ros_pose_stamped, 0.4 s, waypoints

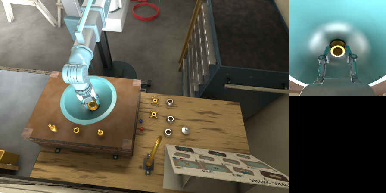R 93 -638 121, 0 0 -100, 86 51 0, 41. Camera 362 -970 823, -3 49 -87, 99 11 3
pose: {position: {x: 0.0926, y: -0.6378, z: 0.1205}, orientation: {x: -0.497, y: -0.868, z: -0.001, w: 0.001}}
gripper: {position: 0.0413}

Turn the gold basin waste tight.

pose: {position: {x: 0.0933, y: -0.6417, z: 0.1204}, orientation: {x: -0.864, y: -0.503, z: 0.000, w: -0.003}}
gripper: {position: 0.0317}
